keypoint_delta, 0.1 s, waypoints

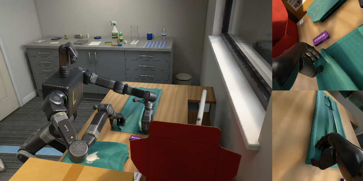R -169 861 1186, 0 100 0, 52 0 85, 37, tips 15 21 124, 21 73 126, 4 73 126, -12 73 122, -28 75 109. L 30 862 1135, 1 100 -1, 24 1 97, 23, tips 15 -29 124, 21 -67 125, 4 -67 125, -12 -62 122, -28 -64 109. Base. Camera 879, -2 45 89, 100 4 0

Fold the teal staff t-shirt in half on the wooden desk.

R501503501503501508494501492t500503501i500494500m500494500r500495500l500494500 L501504503494500480505501525t503475490i499515495m500508497r500500500l500500500 B500500500
